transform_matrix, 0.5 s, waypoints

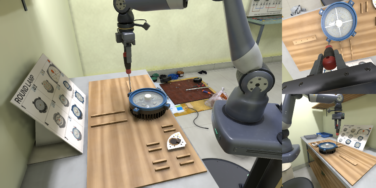R 571 -66 251, 0 0 -100, -42 91 1, 31. Camera 384 696 545, 15 -84 -52, -99 -16 -2
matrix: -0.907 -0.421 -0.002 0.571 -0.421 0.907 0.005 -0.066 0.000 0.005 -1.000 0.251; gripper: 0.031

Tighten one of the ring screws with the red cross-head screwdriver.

matrix: -0.032 -0.999 0.000 0.569 -0.999 0.032 0.004 -0.066 -0.004 0.000 -1.000 0.250; gripper: 0.022
